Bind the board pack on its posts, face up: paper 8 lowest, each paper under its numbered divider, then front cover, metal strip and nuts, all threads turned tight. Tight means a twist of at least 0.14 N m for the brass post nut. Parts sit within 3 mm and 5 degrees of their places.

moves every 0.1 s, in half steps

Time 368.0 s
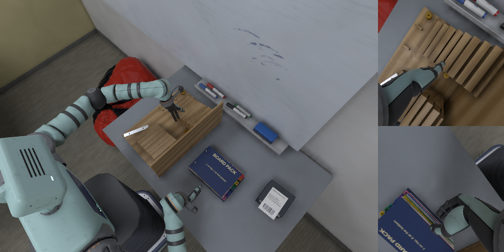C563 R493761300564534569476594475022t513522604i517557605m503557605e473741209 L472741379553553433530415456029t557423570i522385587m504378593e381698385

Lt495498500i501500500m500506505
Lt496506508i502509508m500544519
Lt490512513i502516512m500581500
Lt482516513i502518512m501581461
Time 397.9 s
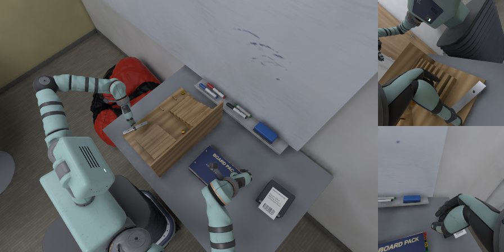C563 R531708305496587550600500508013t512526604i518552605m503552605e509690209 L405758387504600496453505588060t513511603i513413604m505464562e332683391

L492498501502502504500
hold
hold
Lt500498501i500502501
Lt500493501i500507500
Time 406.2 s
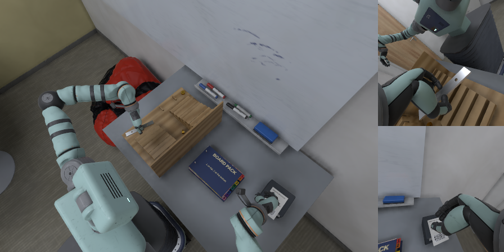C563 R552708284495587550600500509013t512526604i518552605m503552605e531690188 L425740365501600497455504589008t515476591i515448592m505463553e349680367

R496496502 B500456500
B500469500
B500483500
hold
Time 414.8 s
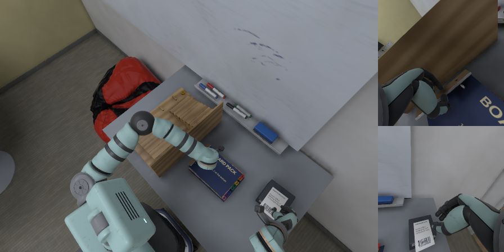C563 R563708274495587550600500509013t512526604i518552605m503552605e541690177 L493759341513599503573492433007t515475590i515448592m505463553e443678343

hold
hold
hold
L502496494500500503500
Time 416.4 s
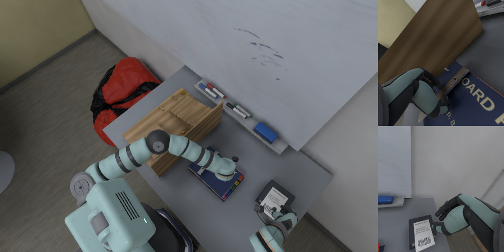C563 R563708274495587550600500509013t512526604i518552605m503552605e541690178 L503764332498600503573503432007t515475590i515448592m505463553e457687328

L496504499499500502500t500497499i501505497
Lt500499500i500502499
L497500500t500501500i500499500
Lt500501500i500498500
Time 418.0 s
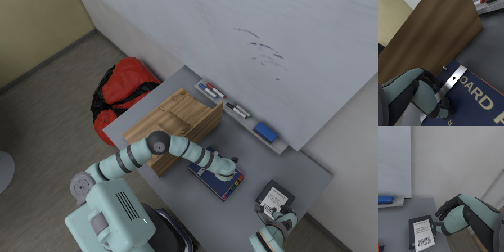C563 R563708274495587550600500509013t512526604i518552605m503552605e541690178 L503766332497600502573504432017t514481590i514440591m505464562e458688327

L497500500501492498500
L497502500501486498500t500497500i500503500
L497500500500490500500t501495500i500505500
hold
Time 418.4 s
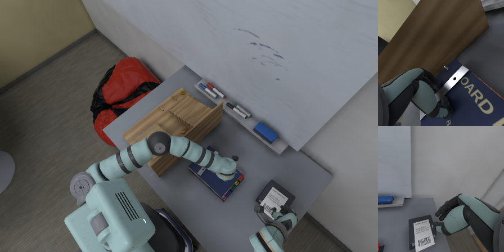C563 R562708274495587550600500509013t512526604i518552605m503552605e541690178 L503766332498600502578503437014t513479590i514442591m505464562e458689327

Li501505500
Li501505501
Lt500498501
Lt500501500i499500500
Lt500500499i500502499
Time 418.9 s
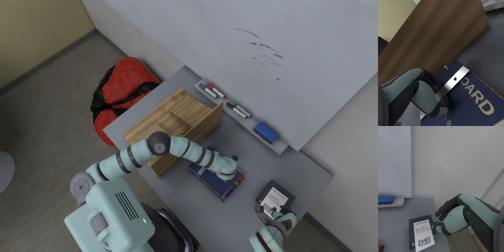C563 R562708274495587550600500509013t512526604i518552605m503552605e541690178 L503766332497600502578504437009t514477590i515447592m505464562e458689327

Lt500497499i500504498m500500497
L497500500i501504498
Lt501495499i501505498
Lm500500497
hold
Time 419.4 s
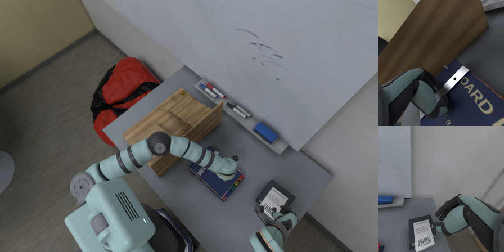C563 R563708274495587550600500509013t512526604i518552605m503552605e541690178 L503766332497600502578503437008t514476590i515447591m505464559e458689327

Lm500500497
hold
Li501506498m500500497
L496496502
L496492502
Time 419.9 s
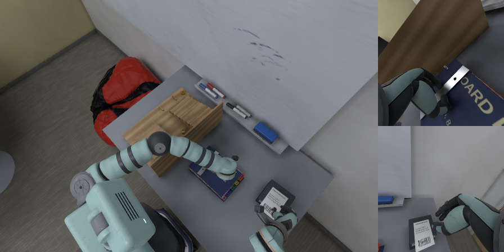C563 R563708274495587550600500509013t512526604i518552605m503552605e541690178 L503766332497600502578503437008t514476590i515447591m505463554e458689327

L497486500m500499498
L497480500
L497474500
L494472500
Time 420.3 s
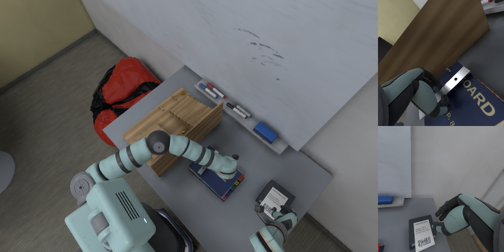C563 R563708274495587550600500509013t512526604i518552605m503552605e541690178 L503763333497600502578503437008t515476590i515448591m505463553e458686327

L492472503
L488476508498502499500
L478486516497504497500
L472494520497506497500
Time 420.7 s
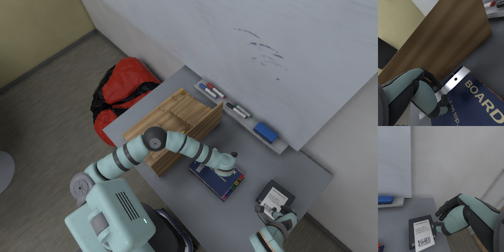C563 R563708274495587550600500509013t512526604i518552605m503552605e541690178 L502758334498600502577503436008t515476590i515448591m505463553e454682330

L469498523497506497500
L469498523498506499500
L476498519498504499500e481504528
L481498513498502499500e485508524
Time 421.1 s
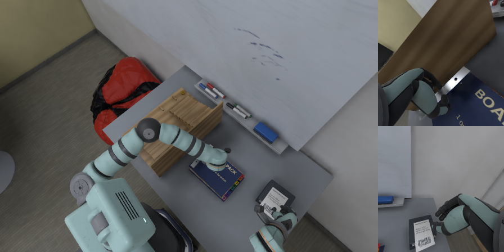C563 R562708274495587550600500509013t512526604i518552605m503552605e541690177 L496758339500600500574500433008t515476590i515448591m505463553e449680337

Le496504507
hold
L497498500
hold
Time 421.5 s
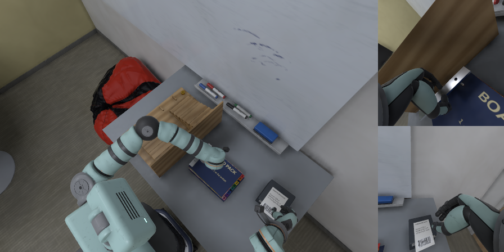C563 R563708274495587550600500509013t512526604i518552605m503552605e541690177 L494759340500600499574499432008t515476590i515448591m505463553e448680338

hold
L497502500500502497500
L497508500
L497510500500502497500
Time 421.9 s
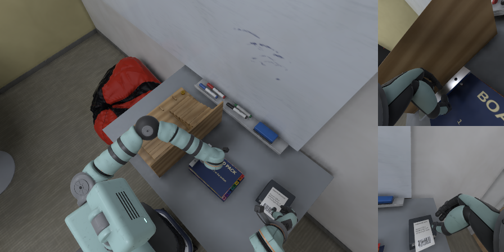C563 R562708274495587550600500509013t512526604i518552605m503552605e541690178 L494760340502600499573498432008t515476590i515448591m505463553e448680339

L498508499
L498506499
L498504499
L497502500
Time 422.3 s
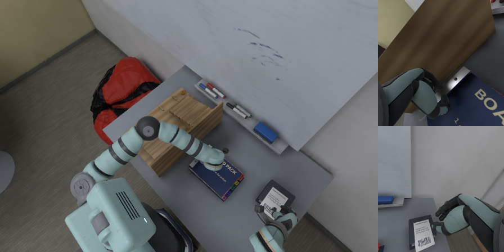C563 R563708274495587550600500509013t512526604i518552605m503552605e541690178 L495762340502600499573498431008t515476590i515448591m505463553e448682339

L496500502
hold
L496498499
L497500497500496500500
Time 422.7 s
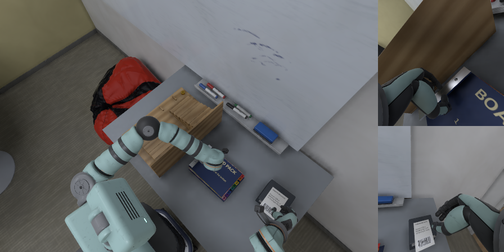C563 R563708274495587550600500509013t512526604i518552605m503552605e541690178 L494762340502600499573498432008t515476590i515448591m505463553e448682339

L498500499
L499498502500504500500
L496498502498510499500
L497498500498500499500
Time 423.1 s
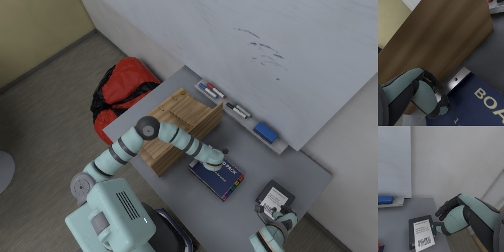C563 R563708274495587550600500509013t512526604i518552605m503552605e541690178 L495763340502600499571498430008t515476590i515448591m505463553e448682340

L498500499500488500500
L497500500500500500500
L495500503501514498500
L494498500504508495500
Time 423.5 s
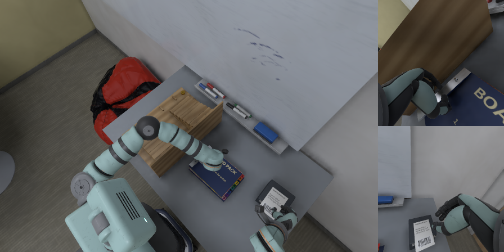C563 R563708274495587550600500509013t512526604i518552605m503552605e541690178 L494763340503600500570498429008t515476591i515448591m505463553e448682340

L497500497504496495500
L498500499503492497500t499495497
hold
hold
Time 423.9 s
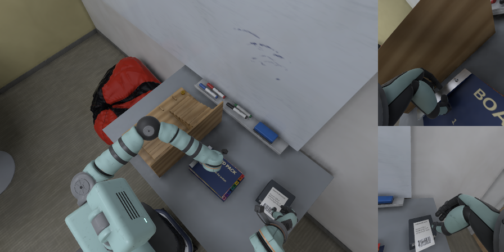C563 R563708274495587550600500509013t512526604i518552605m503552605e541690178 L495764340505600501573497431008t514476590i515447592m505463553e448683340

hold
L496498499
L497500500
L497502500
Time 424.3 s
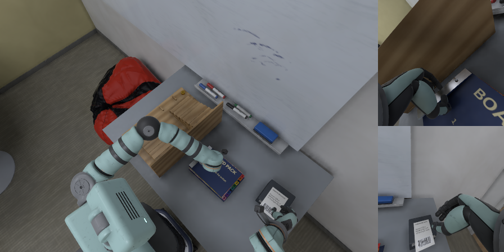C563 R562708274495587550600500509013t512526604i518552605m503552605e541690178 L495764340505600501573497431008t514476590i515447592m505463553e448683340

L497502500
L497502500
L497502500t500497498i500504498
Lt500499499i500501499
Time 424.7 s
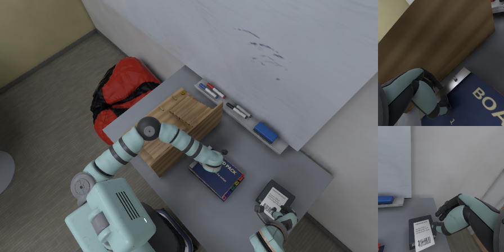C563 R563708274495587550600500509013t512526604i518552605m503552605e541690178 L495765340505600501573497431008t514476590i515447592m505463553e448684340

Lt500501500i500499500
Lt500502500i500499500
Lt500503500i500498500
Lt500503500i500497500
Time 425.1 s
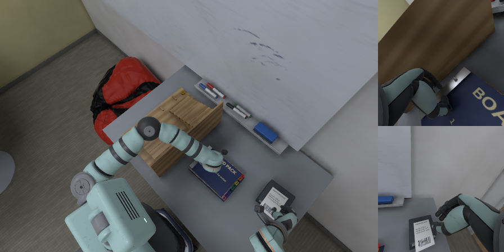C563 R563708274495587550600500509013t512526604i518552605m503552605e541690178 L495765340505600501573497431011t514478590i515446592m505463553e448684340

Lt499504500i499494500m500501502
Lm500500505
Lt500502500m500500506
Lm500500505
